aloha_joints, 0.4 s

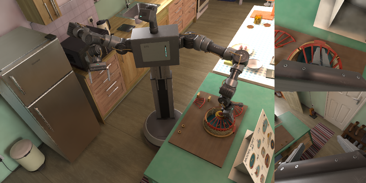R joints 4 118 23 144 -51 -5 -47, 444 -382 533, 75 15 -64, 36 -91 21, 110. L joints 82 58 -111 94 -66 -26 11, 496 512 135, 15 32 -94, 90 -43 0, 4. Torso joints 903. Base. Camera 1461 110 1437, -69 -17 -70, -9 98 -15
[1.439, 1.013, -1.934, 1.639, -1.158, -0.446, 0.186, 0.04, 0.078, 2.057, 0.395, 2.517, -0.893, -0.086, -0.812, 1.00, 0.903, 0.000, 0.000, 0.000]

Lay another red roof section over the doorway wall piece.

[1.418, 1.005, -1.936, 1.628, -1.137, -0.455, 0.182, 0.00, 0.077, 2.058, 0.395, 2.517, -0.893, -0.087, -0.812, 1.00, 0.903, 0.000, 0.000, 0.000]
